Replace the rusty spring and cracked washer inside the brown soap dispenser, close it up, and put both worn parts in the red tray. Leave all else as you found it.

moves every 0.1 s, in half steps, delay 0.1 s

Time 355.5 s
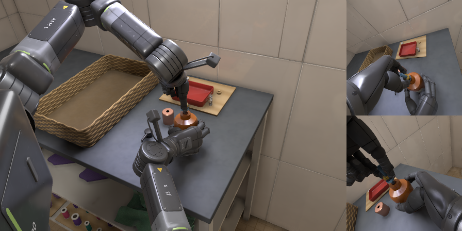C539 R502641417492541591600500508064t516508624i524587625m506588625r490543556l478542551e497625295 L502619418510599500503500400008t515469624i515436625m506457570r490460563l479461556e441554443

L498440500m500500497r500500497l501499498
L499448506500502500500m500500497l500500498
L502466518500504500500m500500497r500499497l500500498
L504490543500510500500e463506515
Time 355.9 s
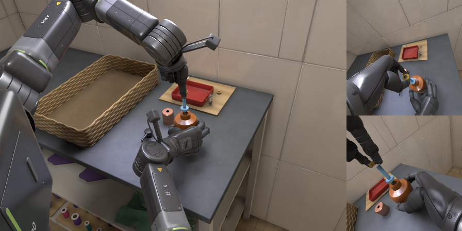C539 R502641417492541591600500508064t516508624i524587625m506588625r490543556l478542551e497625295 L501608420510599500501500400008t515469624i515436626m506456566r490460559l479460553e437551444

L506510565500516500500m500499497r500499498l500499498e448526525
L506526587500522500500e437548531
L507534601502524500500
L509538605502526500500m500499499r499499499
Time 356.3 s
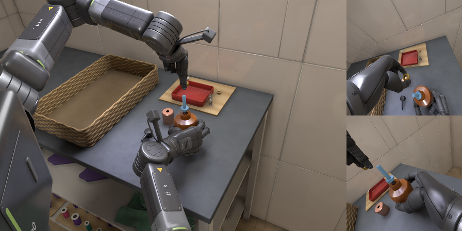C539 R502641417492541591600500508064t516508624i524587625m506588625r490543556l478542551e497625295 L503612434510599498489499401008t515469624i515436626m506456563r490459557l478459551e429555447

L509538605500526498500
L509538607500526498500
L509540607502526498500r500498499
L511542605502526498500
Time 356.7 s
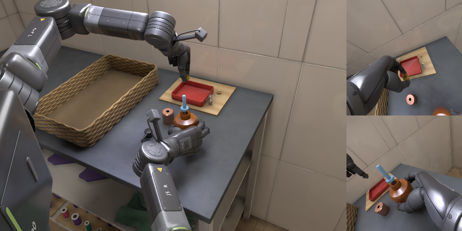C539 R502641417492541591600500508064t516508624i524587625m506588625r490543556l478542551e497625295 L504620456509599496472499404008t515469624i515436626m506455562r490458556l478459551e416566451

L509548601502526498500
L508558587500522498500
L506568569500516498500
L504570545500510500500
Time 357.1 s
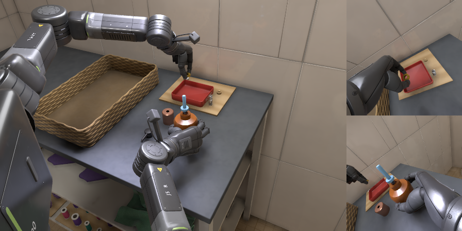C539 R502641417492541591600500508064t516508624i524587625m506588625r490543556l478542551e497625295 L505631475509599495456499410008t515469624i515436626m506455562r490457556l478459551e411571452

L504562522502506500500
L503544506
L502528500
L500514498
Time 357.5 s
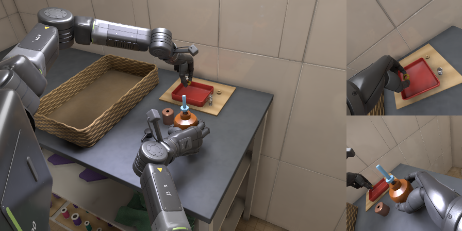C539 R502641417492541591600500508064t516508624i524587625m506588625r490543556l478542551e497625295 L505642480508600495452500412008t515469624i515436626m506455562r490457556l478459551e413573452

hold
hold
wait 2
L502512498
L506526501
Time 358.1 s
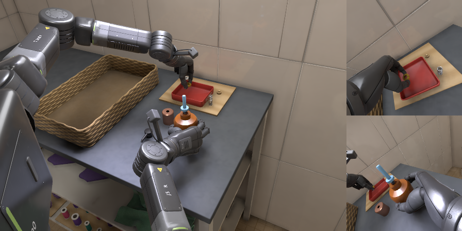C539 R502641417492541591600500508064t516508624i524587625m506588625r490543556l478542551e497625295 L505644480509599495453500412008t515469624i515436626m506455562r490457556l478459551e414573452

L506534503e514512499
L506530503e510514499
L504524500
Rt502548486i497476497m500475496 L504514500
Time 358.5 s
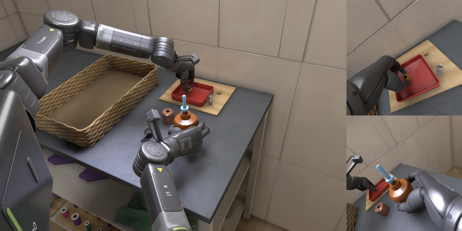C539 R502641417492541591600500508064t516508624i525587625m506588625r490543556l478542551e497625295 L506650481509600495453500412008t515469624i515436626m506455562r490457556l478459551e416575452

L502508498
L500502498
hold
hold
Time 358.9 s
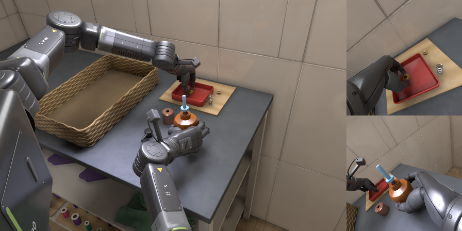C539 R502641417492541591600500508064t516508624i524587625m507588625r490543556l478542551e497625295 L507653481509599495453500412008t515469624i515436626m506455562r490457556l478459551e418576452

L500498498500496500500t500496499i501505499
L500498498498492500500t501500500i500501500
Lt500501500i500499500
L500498500500496500500t500501500i500498500
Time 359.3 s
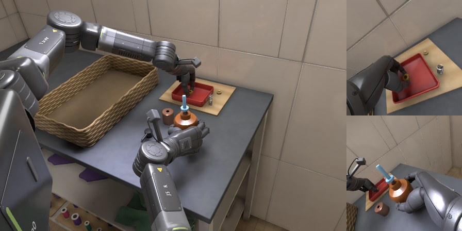C539 R502641417492541591600500508064t516508624i524587625m507588625r490543556l478542551e497625295 L507653481509599495456499410010t515470625i515435626m506455562r490457556l478459551e418576452

Lt500502500i500498500
L500494498t500503500i500497500
L500480498t500506500i500495500m500501504r500502503l500500502
L500462498m500501506r500501503l500501503
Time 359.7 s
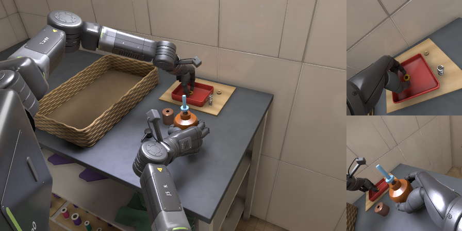C539 R502641417492541591600500508064t516508624i524587625m507588625r490543556l478542551e497625295 L507651481509599495456499410015t515473625i515431626m506455563r490457556l478459551e418576452

L500442498i500498500m500500506r500502506l501502506
L501426494m500500506r500501504l501502505
L499410484500496502500t500501500m500499503l500500503
L497402468500494502500m500500502r500500502l500500502
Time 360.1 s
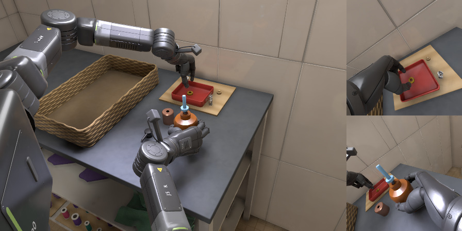C539 R502641417492541591600500508064t516508624i524587625m507588625r490543556l478542551e497625295 L507640481509599495457500410019t515477624i515429626m506456570r490459562l479461557e415574452

L497408446500490502500m500500502r500500502l500500502
L494418427502484504500r500500502e504478498
L492434411502482504500m500500502r500500502e516476495
L493446401501480506500e524474496
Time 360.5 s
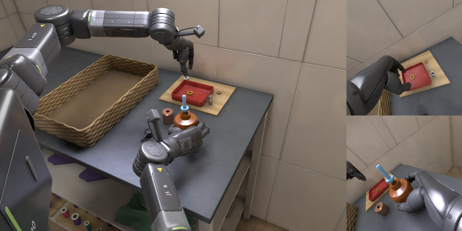C539 R502641417492541591600500508064t516508624i524587625m507588625r490543556l478542551e497625295 L506622469508600496465499406020t515477624i515429626m506456572r490459564l478461559e414571452

L491456395501478506500e539472493
L493456395501478506500m500501501r500501501e547472492
L493458395499478506500e553470489
L491458395499478506500e562466483
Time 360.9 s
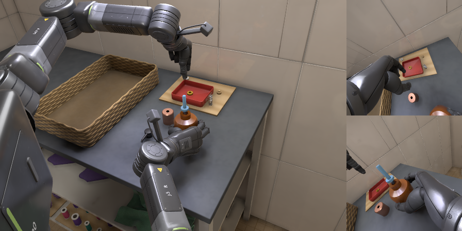C539 R502641417492541591600500508064t516508624i524587625m507588626r490543556l478542551e497625295 L504612449505600499479500402020t515477624i515429626m506456574r490460566l478461559e420566451

L491458397501478506500e566460478
L493460399501478506500e565446472
L494470407499480506500e559438465
L495480421500484504500e547438464
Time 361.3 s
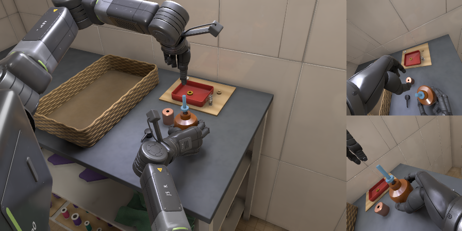C539 R502641417492541591600500508064t516508624i524587625m507588626r490543556l478542551e497625295 L502604428502600500494500400019t515477624i515429626m506457574r490460566l478461559e433557447

L495504443500488504500e535456471
L497522464500492502500e524472480
L498528482e515492489
L499522492e506500497
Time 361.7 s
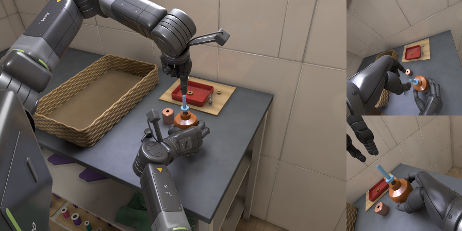C539 R502641417492541591600500508064t516508624i524587625m507588626r490543556l478542551e497625295 L502606418500600500502500400019t515477624i515429626m506457574r490460566l478461559e441547441

L498514496
hold
hold
hold
L500514498t500495500i500507500
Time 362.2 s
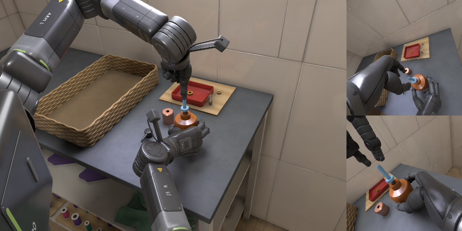C539 R502641417492541591600500508064t516508624i524587625m507588626r490543556l478542551e497625295 L502609418500600500502500400019t515477624i515429626m506457574r490460566l478461559e442547440

L500532498
L500536498t500495500i500508499
L500526498500498500500t500495500i501508500
L500514498t500496500
